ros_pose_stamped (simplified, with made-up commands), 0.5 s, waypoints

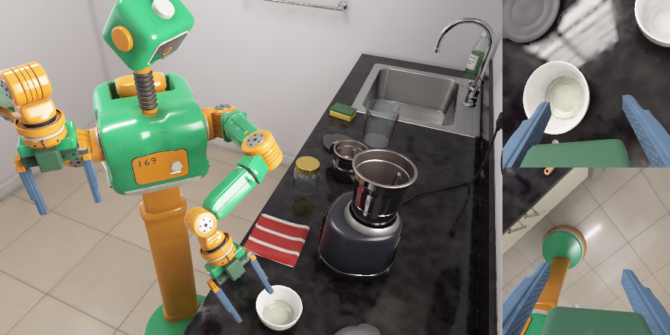R 337 -182 368, 0 0 -100, 0 -100 0, 80. L 466 119 89, 36 35 -86, 32 -92 -24, 80. Camera 939 -58 855, -74 27 -62, 34 94 0
right_pose: {position: {x: 0.3368, y: -0.1821, z: 0.3683}, orientation: {x: -1.000, y: 0.000, z: 0.001, w: 0.000}}
right_gripper: {position: 0.0800}
left_pose: {position: {x: 0.4660, y: 0.1189, z: 0.0886}, orientation: {x: -0.956, y: -0.133, z: -0.208, w: 0.156}}
left_gripper: {position: 0.0800}

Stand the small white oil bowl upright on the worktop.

right_pose: {position: {x: 0.3367, y: -0.1827, z: 0.3682}, orientation: {x: -1.000, y: 0.000, z: 0.000, w: 0.000}}
left_pose: {position: {x: 0.4510, y: 0.1043, z: 0.1247}, orientation: {x: -0.956, y: -0.133, z: -0.205, w: 0.161}}
